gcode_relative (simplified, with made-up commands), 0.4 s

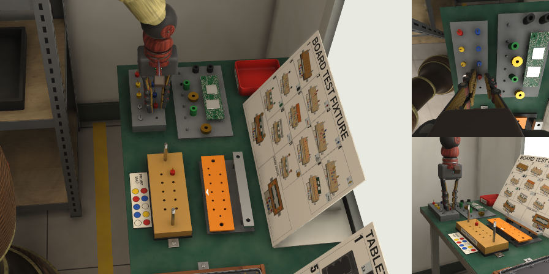R 599 -54 48, -1 0 -100, 86 -51 -1, 22. Camera -51 -949 1386, 41 44 -80, 79 -61 7

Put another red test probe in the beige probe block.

G91 G1 X0.0 Y0.0 Z0.0 A0.0 B0.0 C0.0 S0.0
